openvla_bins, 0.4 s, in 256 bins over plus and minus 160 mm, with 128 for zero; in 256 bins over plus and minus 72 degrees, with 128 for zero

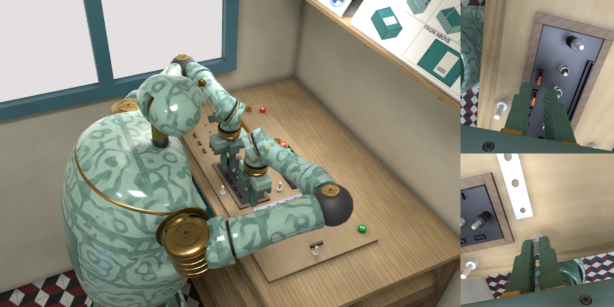R 65 137 1362, -4 76 64, 42 60 -68, 7. L -7 35 1491, -4 76 65, 91 -24 33, 16. Base. Camera 1080, 2 -76 -65

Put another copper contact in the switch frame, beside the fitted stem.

122 80 172 128 128 128 1 96 82 167 128 128 128 37 128 128 128
